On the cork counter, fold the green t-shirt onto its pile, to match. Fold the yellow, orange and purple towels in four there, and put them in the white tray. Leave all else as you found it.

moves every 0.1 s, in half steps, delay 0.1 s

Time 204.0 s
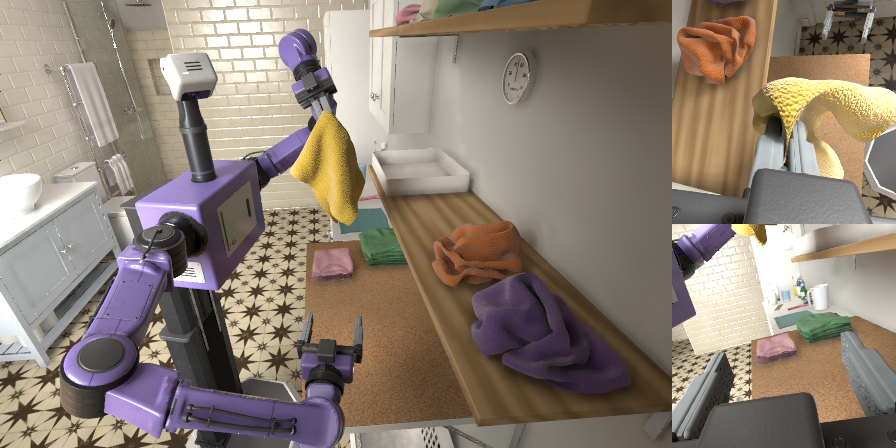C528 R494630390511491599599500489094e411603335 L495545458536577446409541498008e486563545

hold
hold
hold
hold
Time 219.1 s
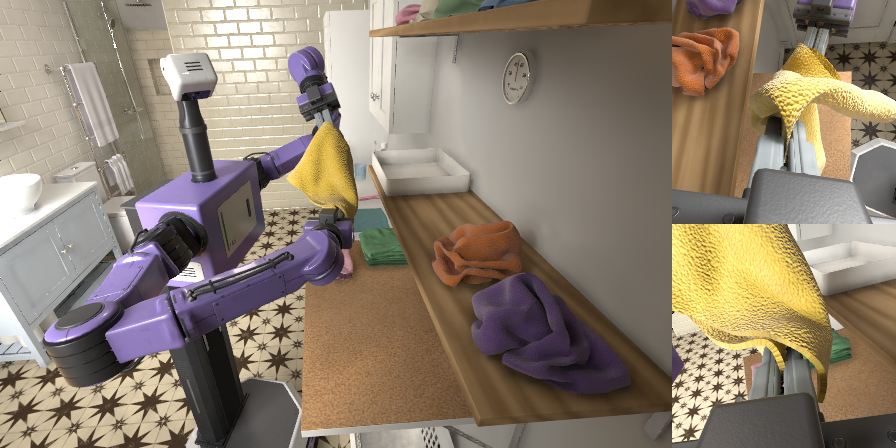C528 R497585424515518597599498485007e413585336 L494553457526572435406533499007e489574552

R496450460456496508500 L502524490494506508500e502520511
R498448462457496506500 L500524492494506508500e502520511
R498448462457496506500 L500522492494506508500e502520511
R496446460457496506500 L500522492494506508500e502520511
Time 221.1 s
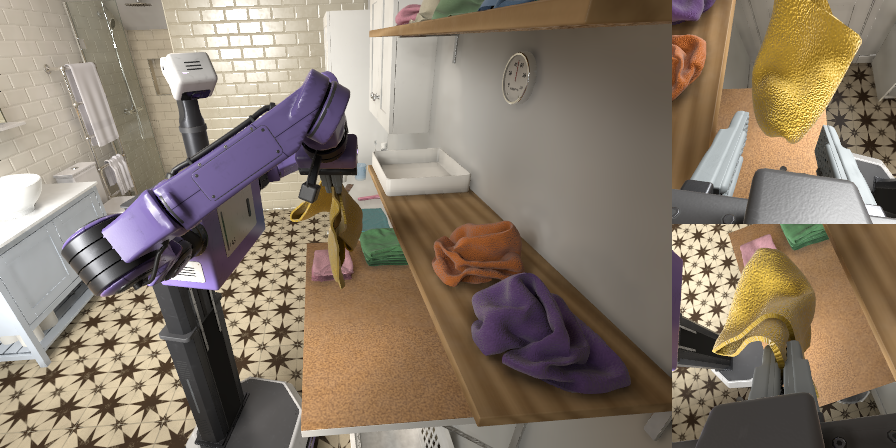C528 R496560404507577564599500489007e423560348 L495564453511567427403522505059e489582557

hold
hold
hold
R499496499499500499500 L500510508498502507500e493506517
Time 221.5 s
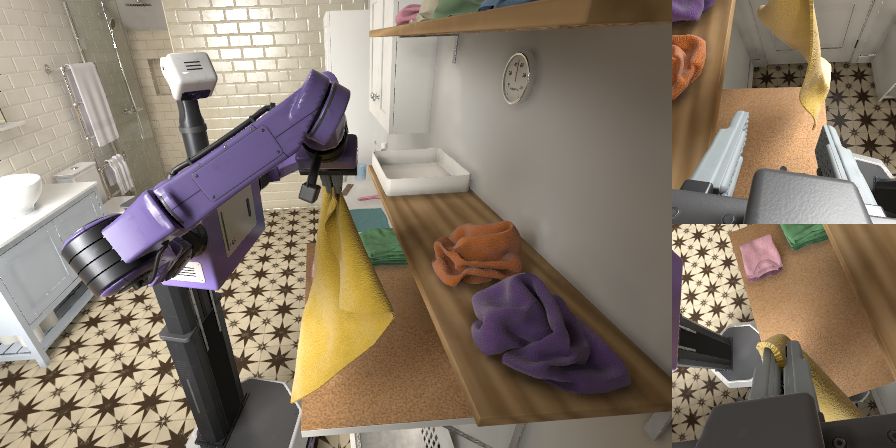C528 R496560404507577564599500489007e423560348 L495564452511567427403522505059e489582557

R499492496496500498500 L499524517495506512500e485512535
R498488491492502497500 L501540531493510522500e479526551
R498484489487502498500 L499550541492512526500e471534564
R496484487486502496500 L499558541490512528500e467538565
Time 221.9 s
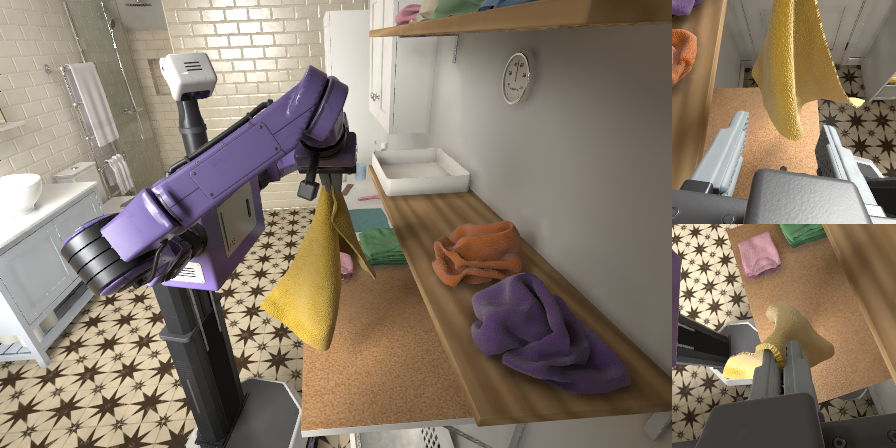C528 R496559403508578562599499489007e423559348 L495567455505566425402516508059e487584562

R497482484485502498500 L498564534487510525500e467548559
R497484484486500496500 L498574518486508518500e464546556
R497484481486500496500 L497586506485504511500e462544553
R495484483486500496500 L499592499483500505500e462544548
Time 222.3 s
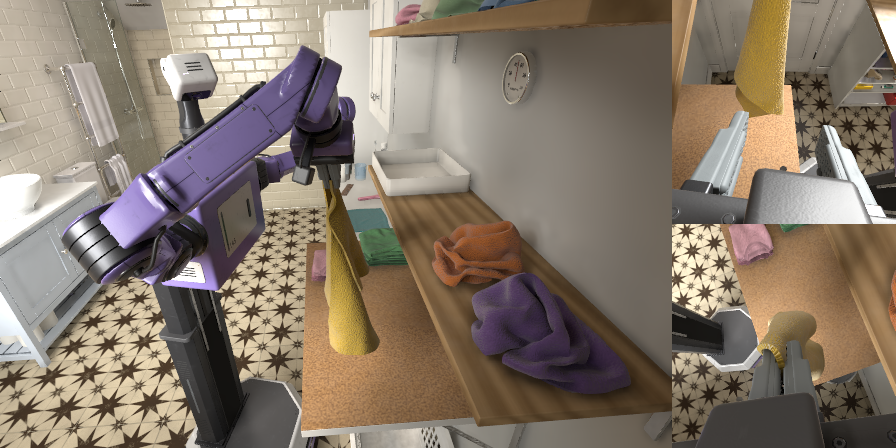C528 R496556400510583555599496488007e422556350 L495579461490560420401501513059e481592572

R495484483483502496500 L499594496483498502500e461550543
R495482486483502496500 L497592497483498502500e463550536
R495482486486502496500 L497592497483500502500
R497484484486502496500 L499594499483500502500
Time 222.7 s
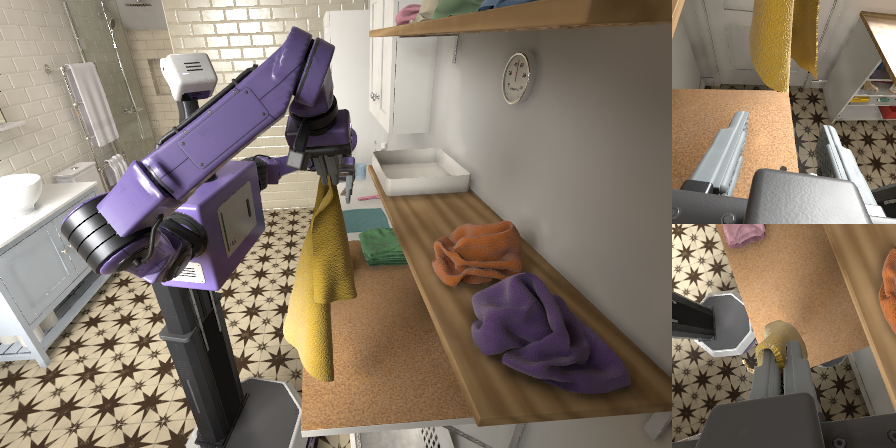C528 R495553397512588547599492488007e422553352 L494595460489551414401500513059e475600580

R498484483486502496500 L499594499483498502500
R498482483485502498500 L499594499483498502500
R497484484485500498500 L497592497483498502500
R495482486485500495500 L499592499483498502500
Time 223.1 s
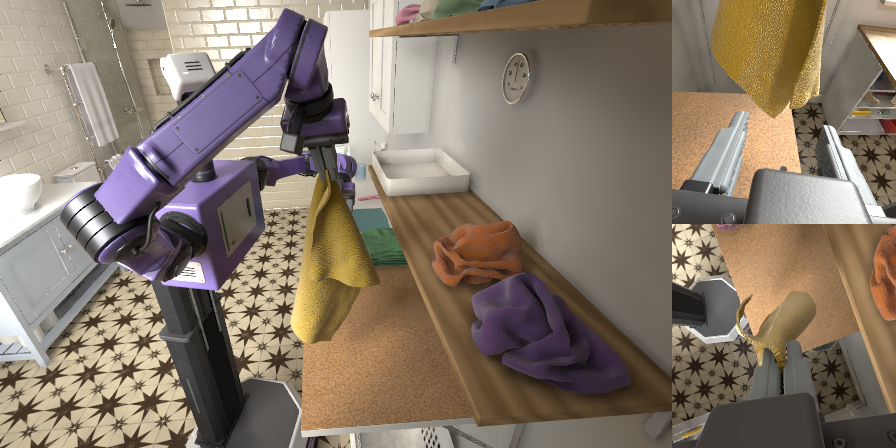C528 R495551394514591539599490488007e422550355 L494612460489541409401501512059e468607585

R495482483485500495500 L497592497481498503500
R495482483486502496500 L499594499483498502500
R497482481486502496500 L499594499483500502500e477552499
R497484484486502496500 L499594499484500503500
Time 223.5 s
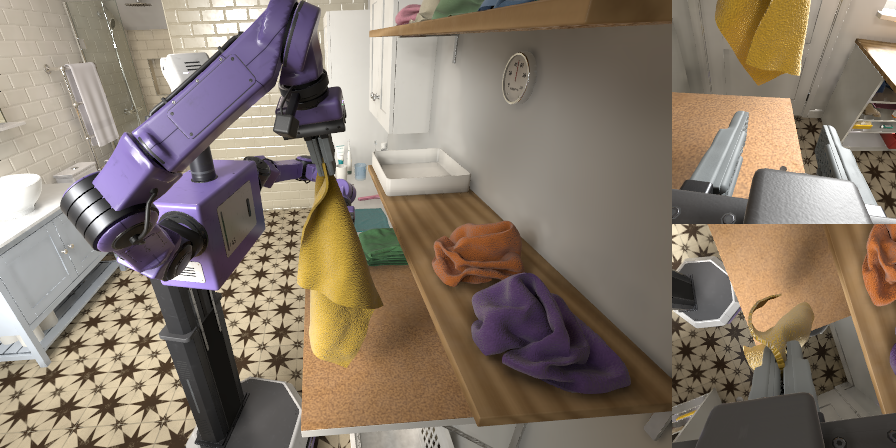C528 R494547391517594530598486489007e421547357 L494628459489530405401501511059e463614587

R497484484483502496500 L499590499484498503500
R496484487486500496500 L499578499486498502500
R498488489490500498500 L499562499489498502500
L499536499493500501500
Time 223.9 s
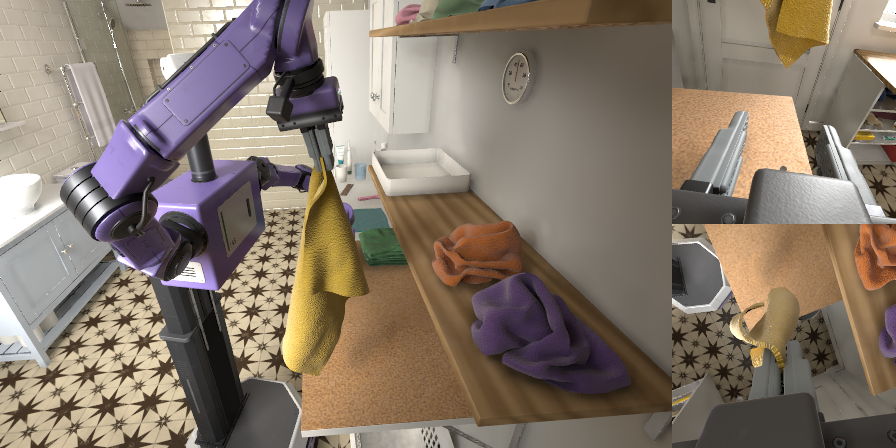C528 R493545388519596521598483489007e420545359 L494644459489520403401500511059e459623586

R499496496497500500500
R499498499499500499500
L500500500
hold
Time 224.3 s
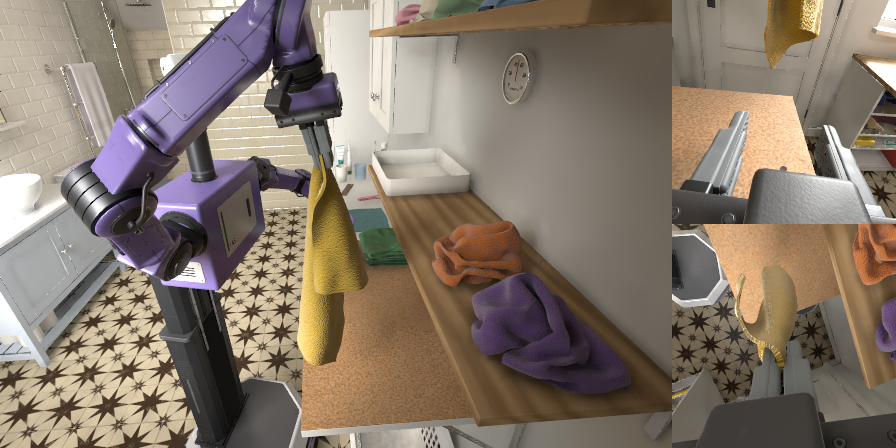C528 R493544387519596519598483490007e420544360 L494649459489517402401500511059e458627585

hold
R500500500
hold
hold
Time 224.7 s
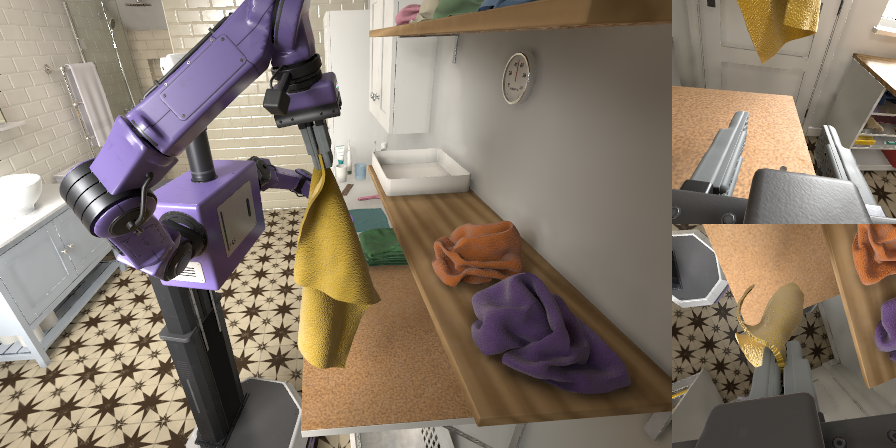C528 R493544387519596519598482489007e420544360 L494649459489517402401500511059e458627585

hold
hold
hold
hold
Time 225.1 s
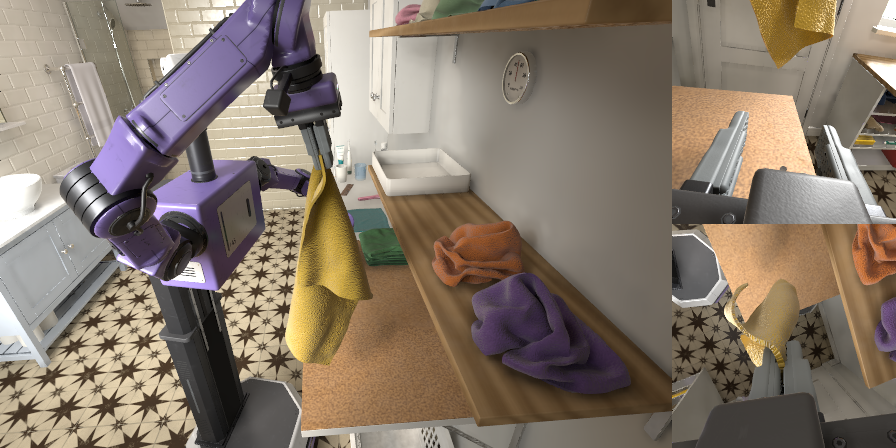C528 R493544387519596519598482490007e420544360 L494649459489517402401500511059e458626585

hold
hold
hold
hold
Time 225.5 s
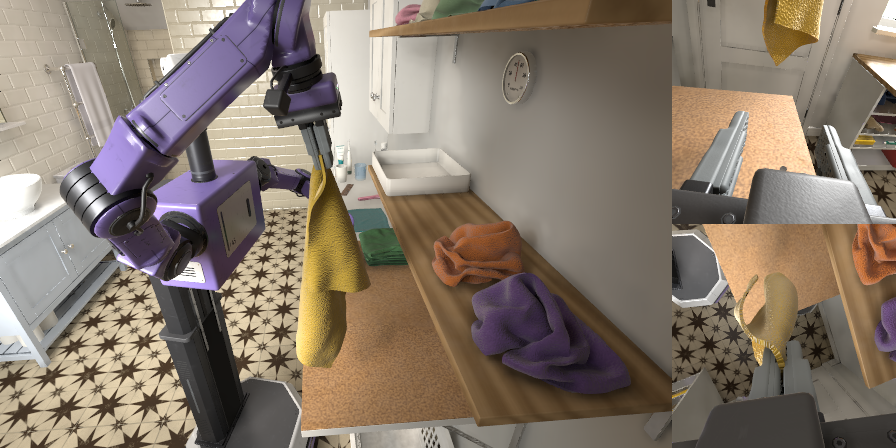C528 R493544387519596519598482490007e420544360 L494649459489517402401500511059e458626585

hold
hold
hold
hold
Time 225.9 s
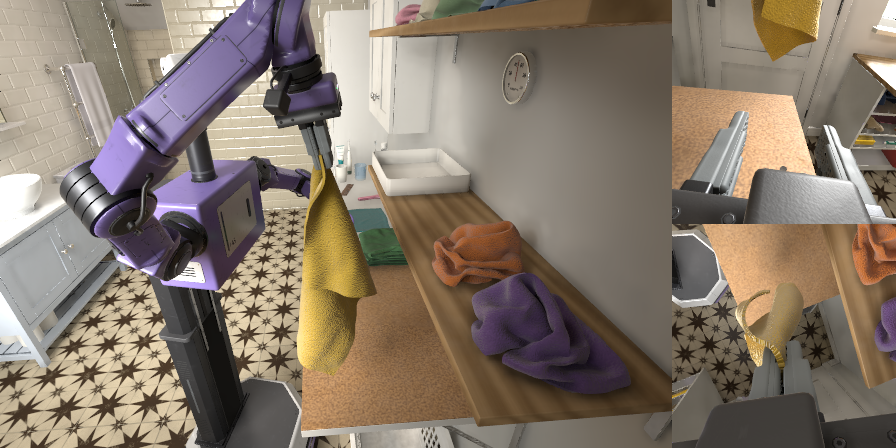C528 R493544387519596519598482490007e420544360 L494649459489517402401500511059e458626585

hold
hold
hold
hold
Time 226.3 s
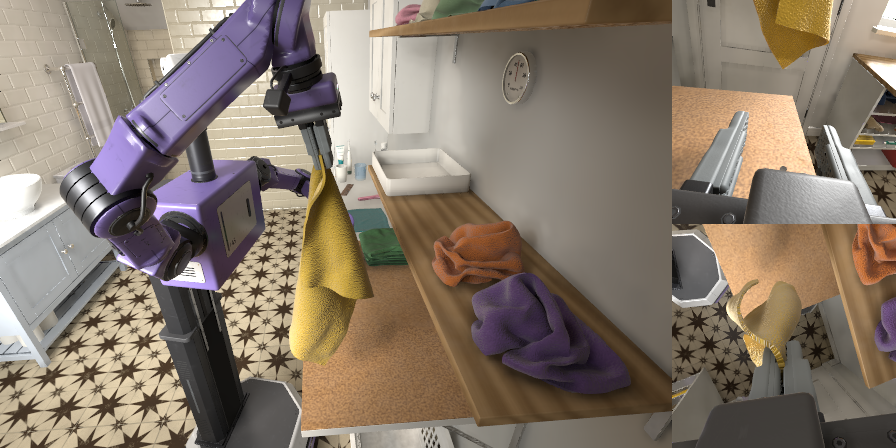C528 R493544387519596519598482490007e420544360 L494649459489517402401500511059e458626585

hold
hold
hold
hold
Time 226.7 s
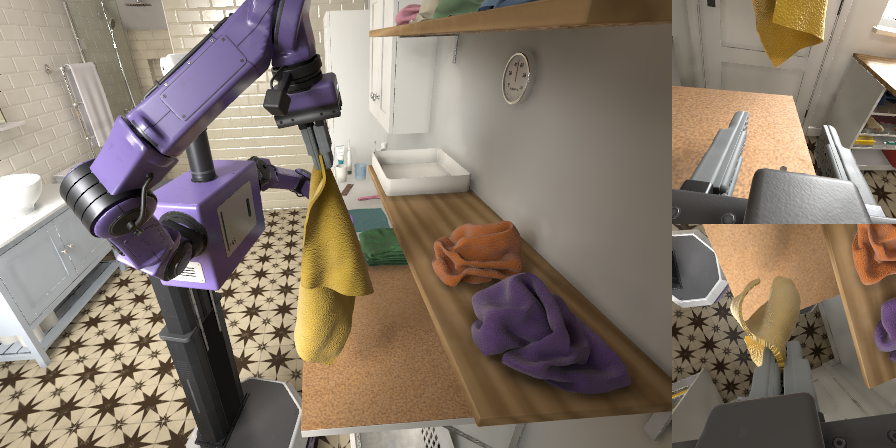C528 R493544387519596519598482490007e420544360 L494649459489517402401500511059e458626585

hold
hold
hold
hold
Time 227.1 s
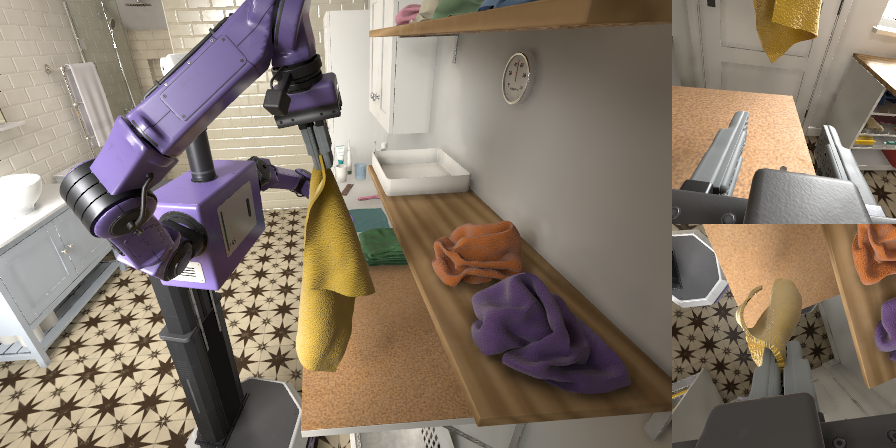C528 R493544387519596519598482490007e420544360 L494649459489517402401500511059e458626585

hold
hold
hold
hold
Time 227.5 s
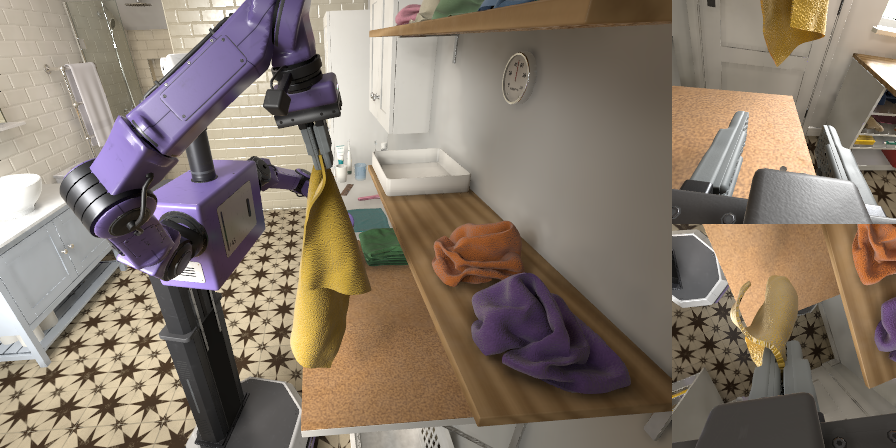C528 R493544387519596519598482490007e420544360 L494649459489517402401500511059e458626585

hold
hold
hold
hold
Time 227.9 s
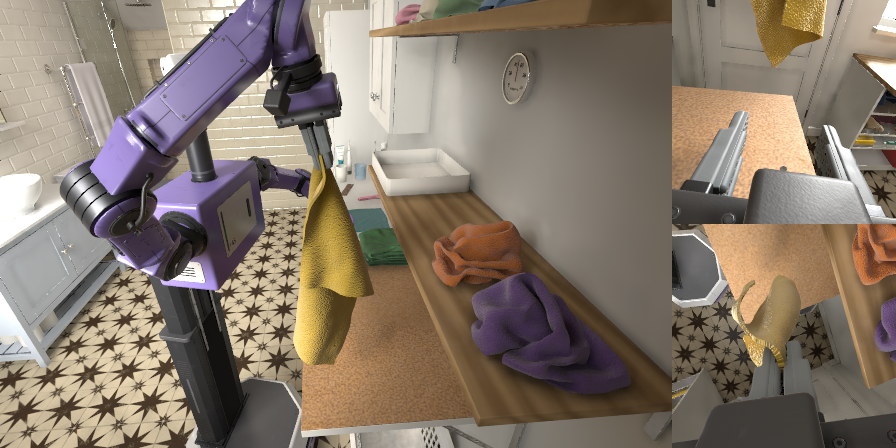C528 R493544387519596519598482490007e420544360 L494649459489517402401500511059e458626585

hold
hold
hold
hold
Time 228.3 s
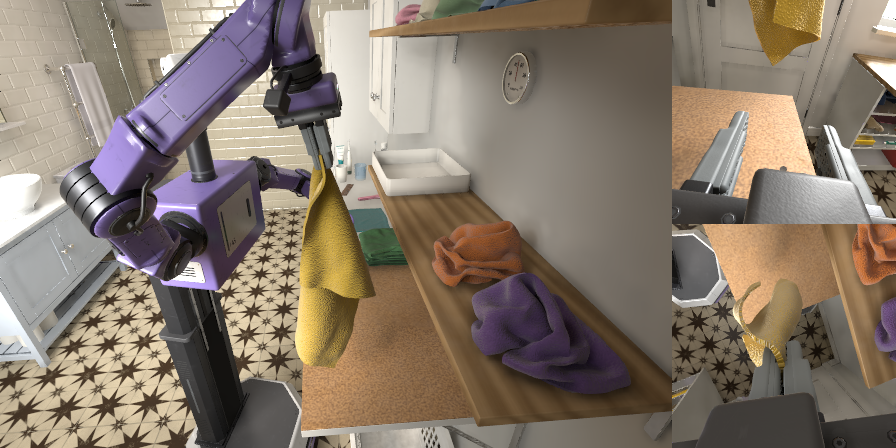C528 R493544387519596519598482489007e420544360 L494649459489517402401500511059e458626585

hold
hold
hold
hold
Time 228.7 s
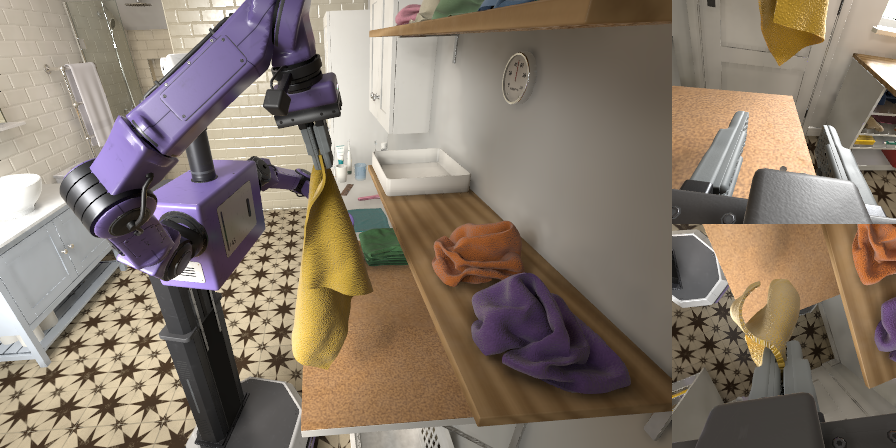C528 R493544387519596519598482490007e420544360 L494649459489517402401500511059e458626585

hold
hold
hold
hold
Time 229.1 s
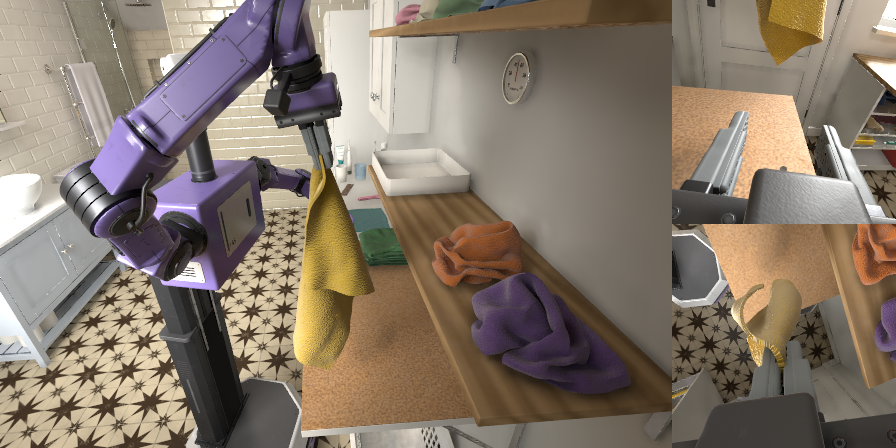C528 R493544387519596519598482489007e420544360 L494649459489517402401500511059e458626585

hold
hold
hold
hold
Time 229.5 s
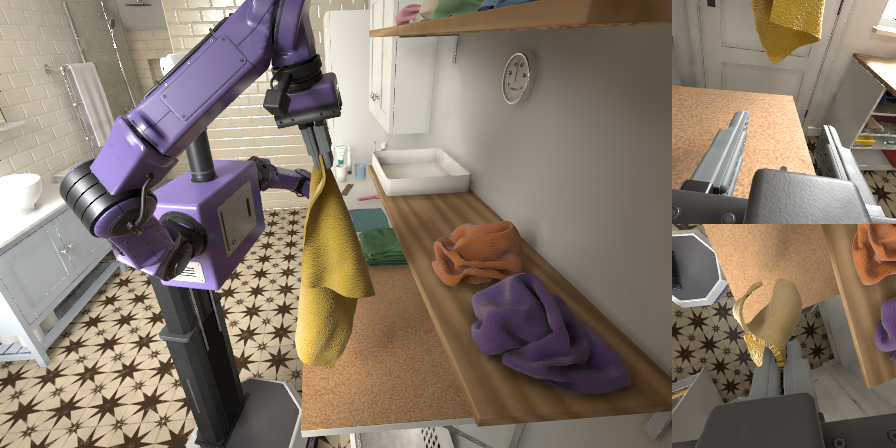C528 R493544387519596519598482489007e420544360 L494649459489517402401500511059e458626585

hold
hold
hold
hold
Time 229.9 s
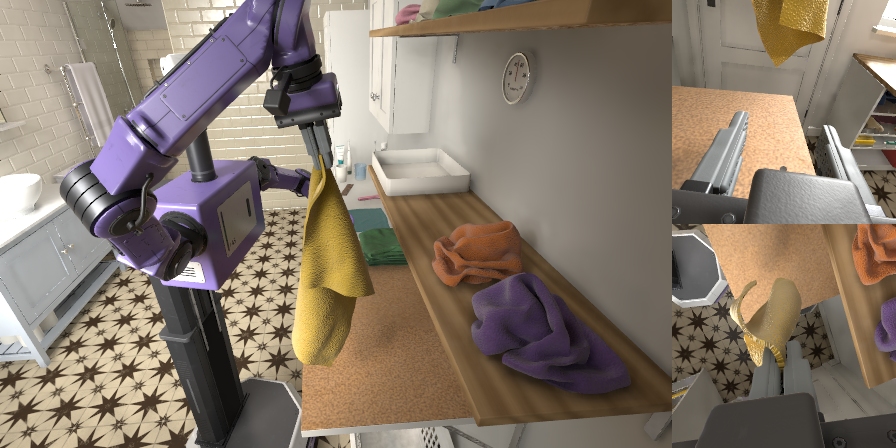C528 R493544387519596519598482489007e420544360 L494649459489517402401500511059e458626585

hold
hold
hold
hold
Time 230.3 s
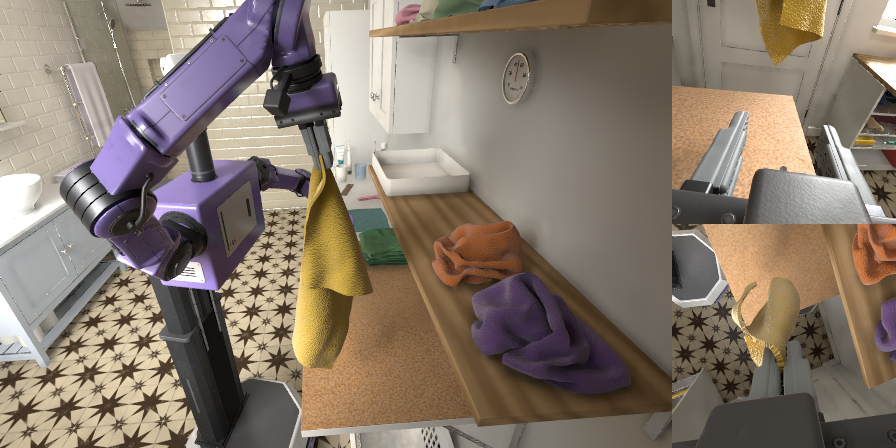C528 R493544387519596519598482489007e420544360 L494649459489517402401500511059e458626585

hold
hold
hold
hold
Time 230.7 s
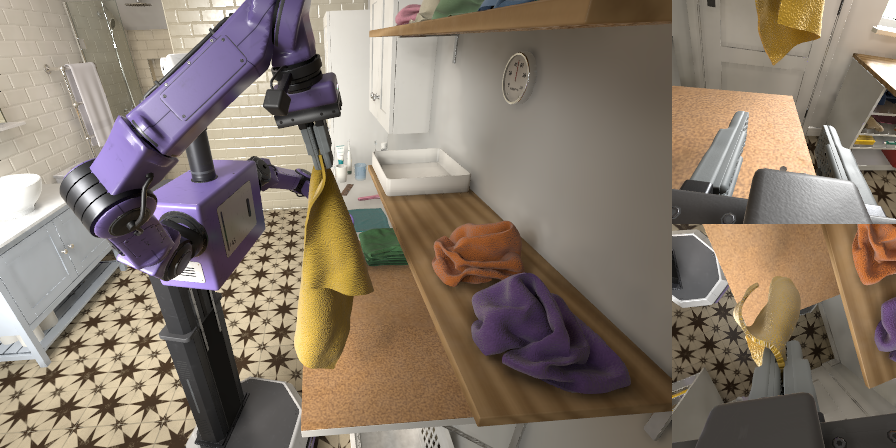C528 R493544387519596519598482489007e420544360 L494649459489517402401500511059e458626585

hold
hold
hold
hold
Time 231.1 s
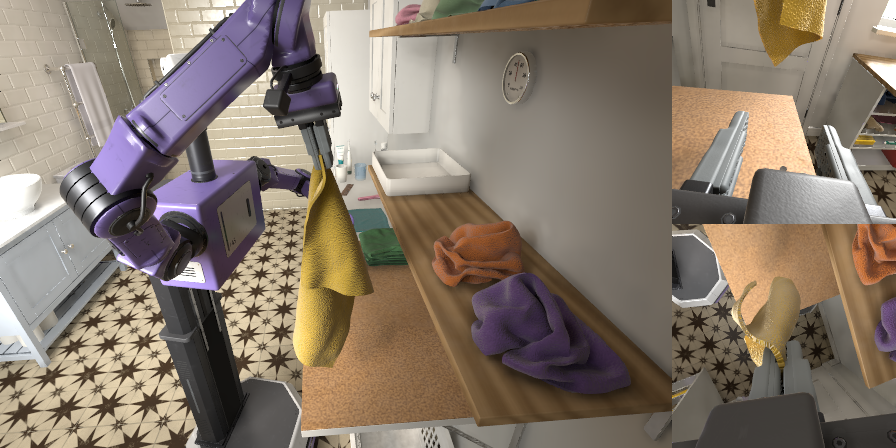C528 R493544387519596519598482489007e420544360 L494649459489517402401500511059e458626585

hold
hold
hold
hold
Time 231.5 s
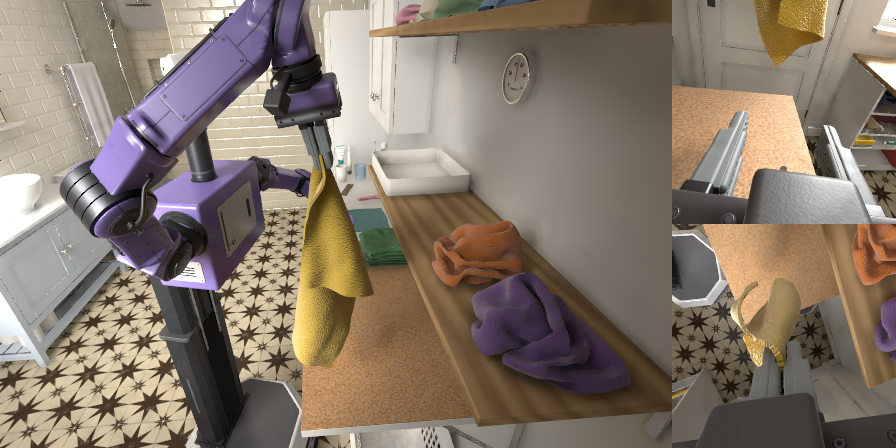C528 R493544387519596519598482489007e420544360 L494649459489517402401500511059e458626585

hold
hold
hold
hold
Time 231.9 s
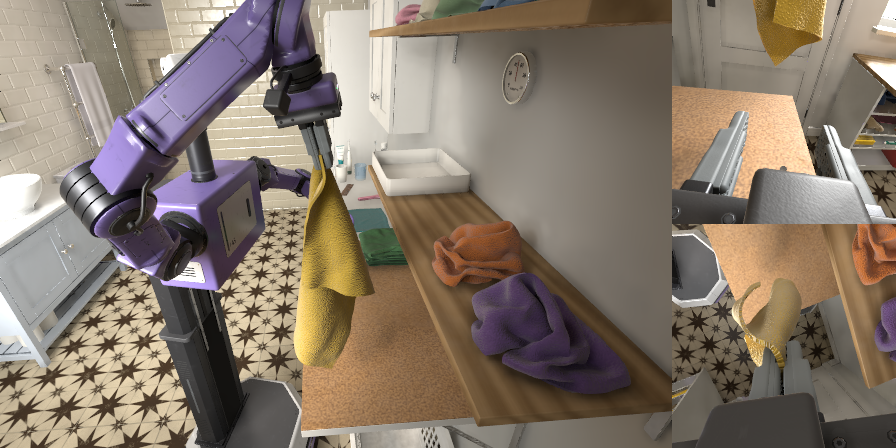C528 R493544387519596519598482489007e420544360 L494649459489517402401500511059e458626585

hold
hold
hold
hold
hold
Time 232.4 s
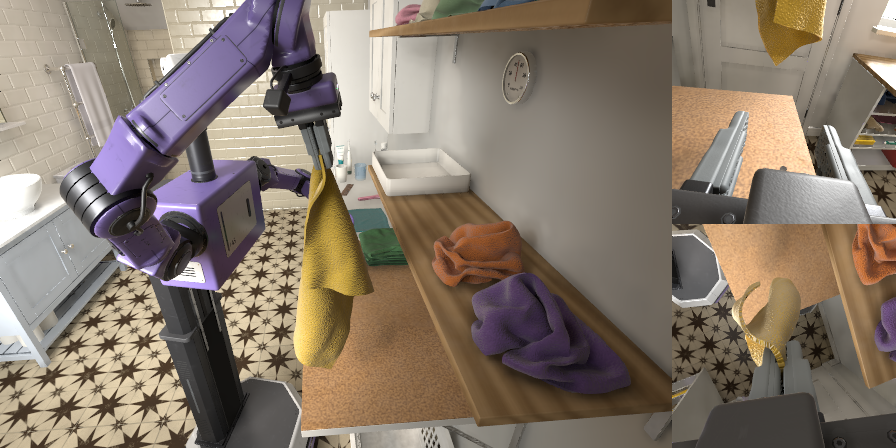C528 R493544387519596519598482489007e420544360 L494649459489517402401500511059e458626585

hold
hold
hold
hold
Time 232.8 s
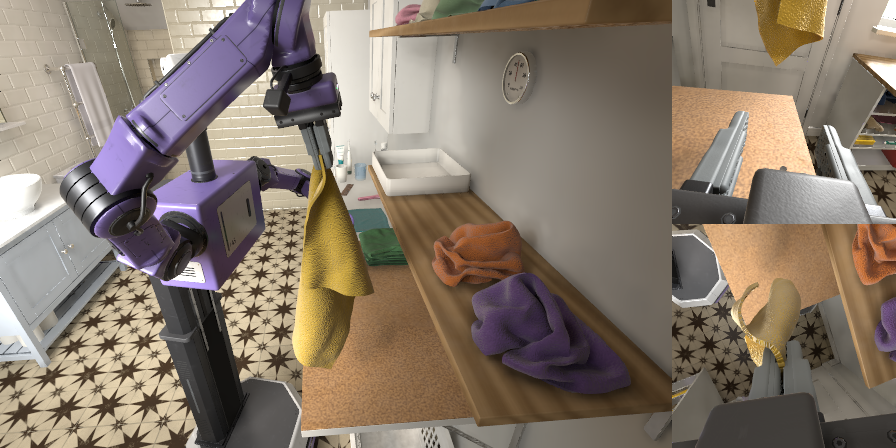C528 R493544387519596519598482489007e420544360 L494649459489517402401500511059e458626585

hold
hold
hold
hold
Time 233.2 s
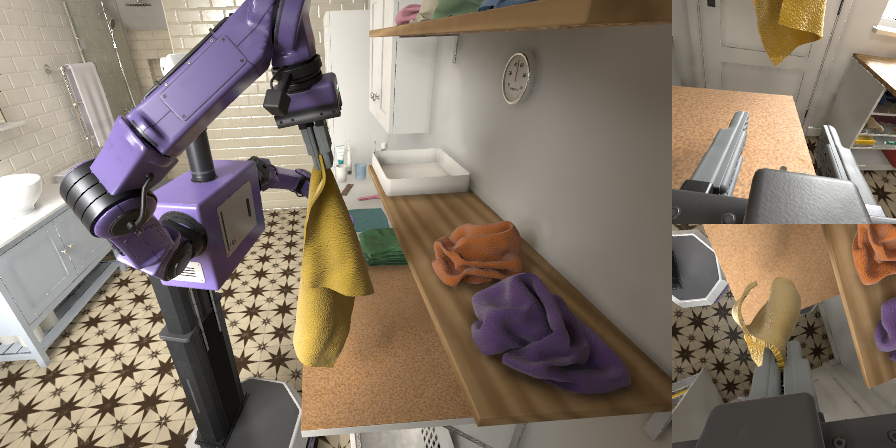C528 R493544387519596519598482489007e420544360 L494649459489517402401500511059e458626585

hold
hold
hold
hold
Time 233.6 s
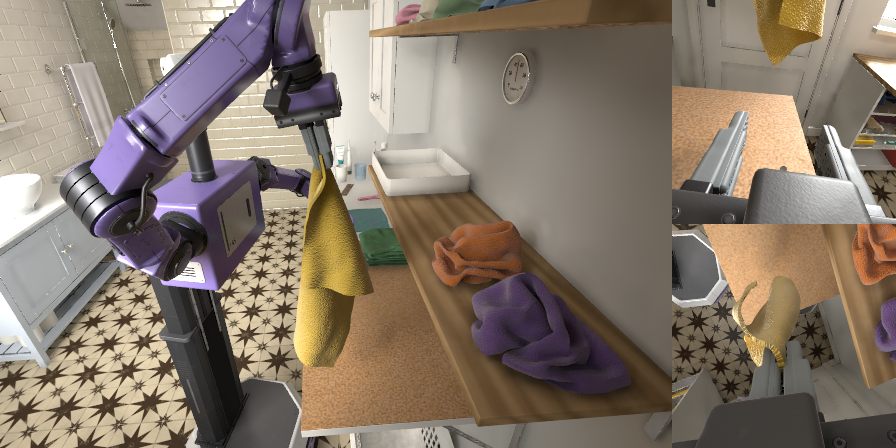C528 R493544387519596519598482489007e420544360 L494649459489517402401500511059e458626585

hold
hold
hold
hold
hold
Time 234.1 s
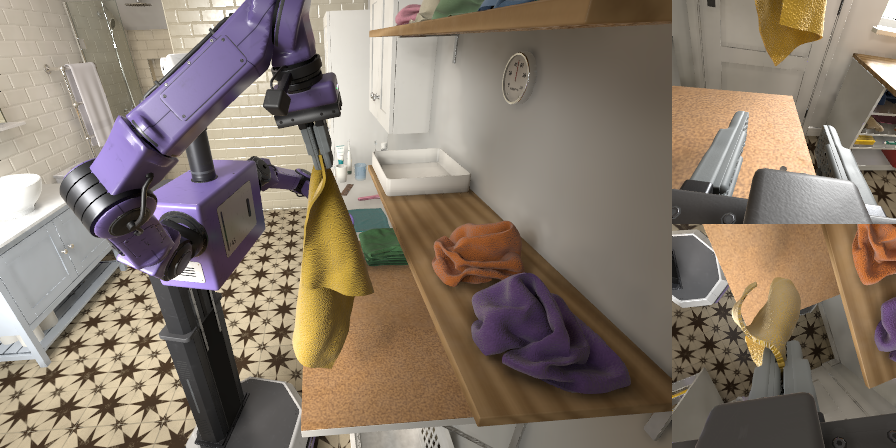C528 R493544387519596519598482489007e420544360 L494649459489517402401500511059e458626585

hold
hold
hold
hold
